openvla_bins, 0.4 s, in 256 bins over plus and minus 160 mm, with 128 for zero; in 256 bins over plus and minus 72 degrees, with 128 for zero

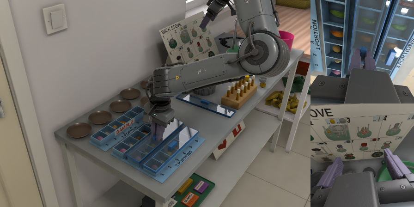R 254 -396 1529, -34 55 76, 53 -55 64, 94. L 7 109 1105, -6 80 60, 79 41 -46, 12. Base. Camera 739, 0 -84 -53

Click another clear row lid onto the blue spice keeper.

128 128 128 128 128 128 255 130 127 131 128 128 128 0 128 128 128
